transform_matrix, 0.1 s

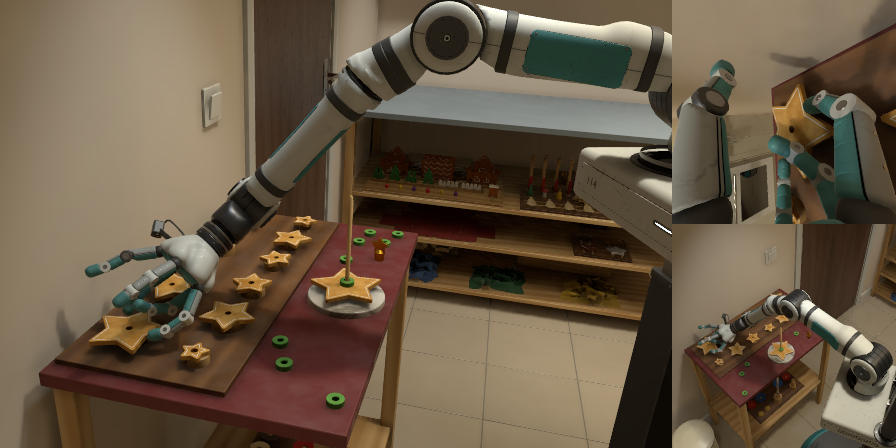R 850 -93 54, 72 43 -55, -68 28 -68, 85, tips 0 -93 146, 46 -15 146, -6 -8 129, -28 39 147, -86 -28 147. Base. Camera 684 790 566, -14 -91 -38, -99 14 4
matrix: 0.142 -0.684 0.716 0.850 -0.857 0.277 0.435 -0.093 -0.496 -0.675 -0.547 0.054; gripper: 0.085; thumb: 0.000 -0.093 0.146; index: 0.046 -0.015 0.146; middle: -0.006 -0.008 0.129; ring: -0.028 0.039 0.147; little: -0.086 -0.028 0.147
base: 0.000 0.000 0.000

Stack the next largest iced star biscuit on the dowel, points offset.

matrix: 0.141 -0.681 0.718 0.852 -0.857 0.278 0.433 -0.092 -0.495 -0.677 -0.545 0.045; index: 0.047 -0.016 0.146; middle: -0.005 -0.008 0.130; ring: -0.028 0.040 0.146; little: -0.085 -0.028 0.147
